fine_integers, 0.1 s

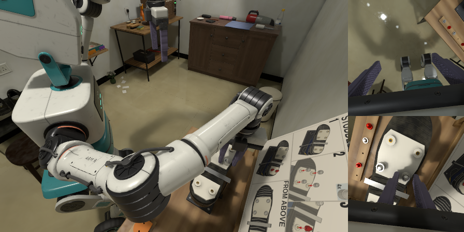R 525 -374 168, 0 0 -100, 80 -59 0, 35. L 433 81 387, 0 0 -100, 0 -100 0, 128. Base. Camera 251 -575 660, 25 67 -70, 93 -36 0
52519,-37449,16796,-28006,-14130,-10,3485,43277,8063,38661,31406,36,3,12800,0,0,0

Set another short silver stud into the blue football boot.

52520,-37449,17396,-26301,-17095,-2,3485,43277,8065,38665,31406,36,3,12800,-3,1,1
